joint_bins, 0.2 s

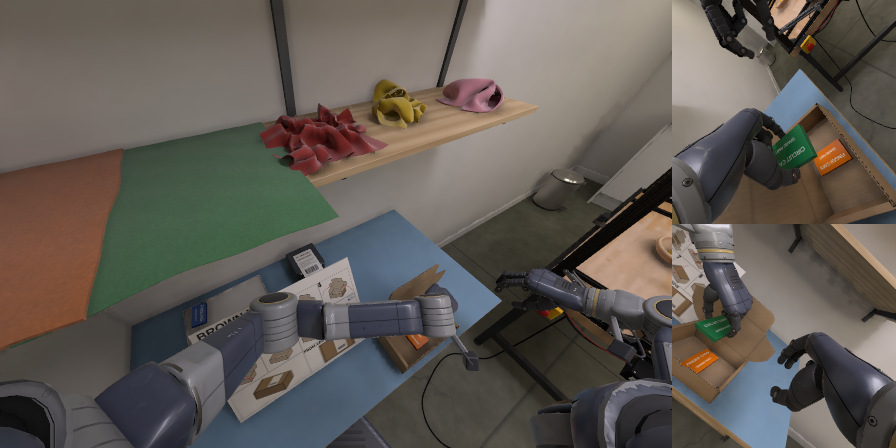R joints 103 51 -72 78 106 -81 -78, 391 -450 1049, 28 26 -93, 69 62 38, 36, tips 14 21 124, 23 72 125, 7 72 125, -10 40 66, -21 39 59. L joints -29 50 -67 68 15 -67 30, 377 -261 974, 21 13 -97, -52 85 0, 34, tips 15 -13 124, 16 -78 126, 6 -45 62, -10 -42 56, -22 -41 51. Torso joints 728. Base. Head 0 45. Camera 114 -3 1592, 70 0 -71, 0 -100 0

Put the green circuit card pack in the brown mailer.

128 128 128 128 128 128 128 95 128 128 128 128 128 128 128 128 128 128 128 128 128 128 128 128 118 128 114 124 149 129 50 129 128 128 127 128 127 128 128 128 128 128 128 128 128 128 128 128 128 128 128 128
